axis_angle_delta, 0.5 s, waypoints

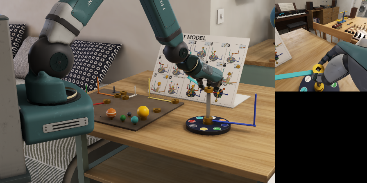R 627 115 970, 32 55 -77, 82 -56 -7, 14, tips 15 26 124, 15 67 126, 6 45 63. Base. Camera -169 -1032 1372, 40 87 -29, 91 -42 -3

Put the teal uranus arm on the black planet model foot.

position: 0.1 0.0 -1.8; rotation: -0.67 -0.35 -0.65 0.2; gripper: 0.0; thumb: 0.2 1.7 -0.5; index: 0.3 -1.7 -0.5; middle: 0.0 0.0 0.1
base: 0.0 0.0 0.0
